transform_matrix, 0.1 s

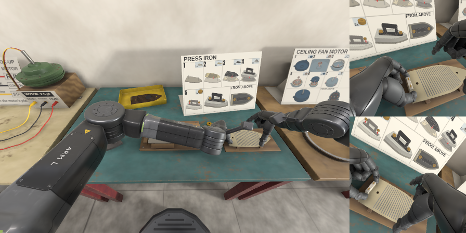R 459 -339 72, 0 11 -99, 100 1 0, 72, tips 15 -12 123, 15 106 123, 6 44 74, -10 40 66, -21 39 60. L 460 -242 32, 1 -61 -79, -100 -1 -1, 21, tips 16 -22 124, 15 -72 125, 6 -44 73, -10 -40 66, -21 -39 59. Base. Head 0 37. Camera 164 -3 480, 68 0 -73, 0 -100 0
right matrix: -0.012 1.000 -0.003 0.459 0.994 0.013 0.106 -0.339 0.106 -0.002 -0.994 0.072; gripper: 0.072; thumb: 0.015 -0.012 0.123; index: 0.015 0.106 0.123; middle: 0.006 0.044 0.074; ring: -0.010 0.040 0.066; little: -0.021 0.039 0.060
left matrix: 0.001 -1.000 0.008 0.460 -0.789 -0.006 -0.615 -0.242 0.615 -0.006 -0.789 0.032; gripper: 0.021; thumb: 0.016 -0.022 0.124; index: 0.015 -0.072 0.125; middle: 0.006 -0.044 0.073; ring: -0.010 -0.040 0.066; little: -0.021 -0.039 0.059
base: 0.000 0.000 0.000
head: 0.000 0.649

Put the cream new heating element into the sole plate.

right index: 0.015 0.106 0.124; middle: 0.007 0.044 0.074
left matrix: 0.000 -1.000 0.009 0.459 -0.789 -0.005 -0.614 -0.243 0.614 -0.007 -0.789 0.032; gripper: 0.002; thumb: 0.016 -0.030 0.122; index: 0.016 -0.064 0.123; middle: 0.006 -0.044 0.071; ring: -0.010 -0.040 0.063; little: -0.020 -0.039 0.057
